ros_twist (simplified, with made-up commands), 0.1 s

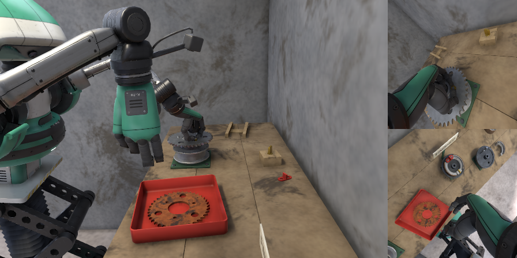R 449 -311 1059, 0 65 -76, -1 -76 -65, 39, tips 16 19 124, 24 74 125, 6 73 125, -10 40 66, -22 39 60. L 555 73 911, 1 0 -100, -73 -68 -1, 2, tips 18 -34 106, 19 -57 108, 6 -43 68, -10 -40 60, -21 -41 54. Base. Camera 496 -802 1249, 6 95 -32, 99 -9 -7

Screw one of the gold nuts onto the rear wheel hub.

right_twist: {linear: {x: 0.000, y: 0.000, z: 0.000}, angular: {x: 0.00, y: 0.00, z: 0.00}}
right_gripper: {position: 0.039}
right_thumb: {thumb_x: 0.000, thumb_y: 0.000, thumb_z: 0.000}
right_index: {index_x: 0.000, index_y: 0.000, index_z: 0.000}
right_middle: {middle_x: 0.000, middle_y: 0.000, middle_z: 0.000}
right_ring: {ring_x: 0.000, ring_y: 0.000, ring_z: 0.000}
right_little: {little_x: 0.000, little_y: 0.000, little_z: 0.000}
left_twist: {linear: {x: 0.005, y: 0.004, z: 0.000}, angular: {x: 0.04, y: 0.01, z: -2.08}}
left_gripper: {position: 0.000}
left_thumb: {thumb_x: 0.000, thumb_y: 0.000, thumb_z: 0.000}
left_index: {index_x: 0.000, index_y: 0.000, index_z: 0.000}
left_middle: {middle_x: 0.000, middle_y: 0.000, middle_z: -0.019}
left_ring: {ring_x: 0.001, ring_y: -0.011, ring_z: -0.015}
left_little: {little_x: 0.001, little_y: 0.002, little_z: -0.015}
cmd_vel: {linear: {x: 0.000, y: 0.000}, angular: {z: 0.00}}
